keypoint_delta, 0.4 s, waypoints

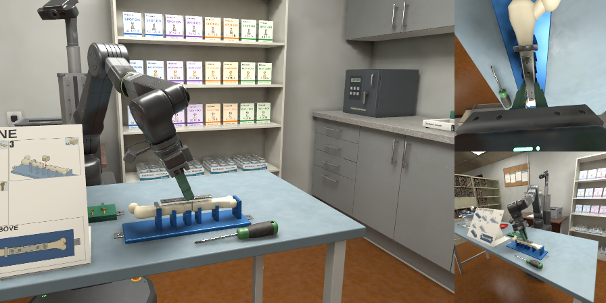R -96 290 835, 35 93 13, -34 0 94, 15. Base. Camera 1227, 0 21 98, 100 -1 0

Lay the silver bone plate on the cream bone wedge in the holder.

R500508501498500504501500495 B500500500
